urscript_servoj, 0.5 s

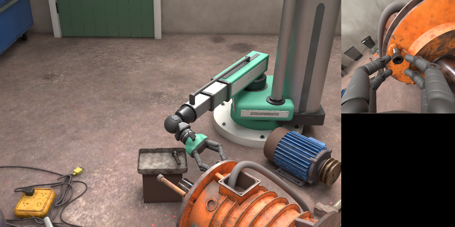R joints -57 105 105 74 -80 31, 253 741 278, -70 66 -27, 69 55 -46, 29, tips 18 -22 146, 18 22 147, -18 22 146, -18 -22 147. Torso joints 13. Camera 349 1907 1184, 6 -86 -51, -100 -6 -1
servoj([-0.9943, 0.105, 0.105, 1.2970, -1.4018, 0.5464])
rq_move(197)
set_thumb([0.018, -0.022, 0.146])
set_index([0.018, 0.022, 0.147])
set_middle([-0.018, 0.022, 0.146])
set_ring([-0.018, -0.022, 0.147])
set_torso([0.013])

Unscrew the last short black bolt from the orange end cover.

servoj([-0.9978, 0.100, 0.100, 1.3546, -1.3938, 1.5714])
set_index([0.018, 0.023, 0.147])
